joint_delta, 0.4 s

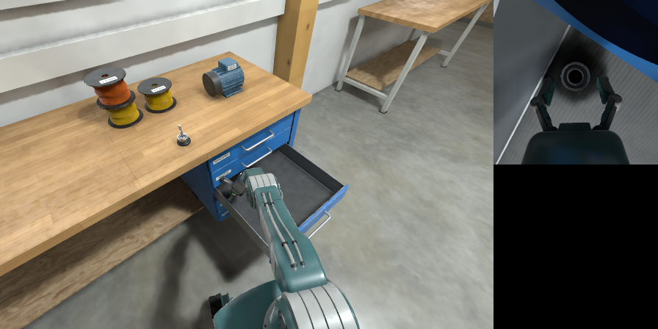R joints 6 99 43 48 33 -101, 670 12 23, 26 38 -89, 82 -57 0, 56. Base. Camera 17 130 1028, 63 -21 -75, -31 -95 0

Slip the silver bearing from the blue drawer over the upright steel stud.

R496524462486507521500 B500500500
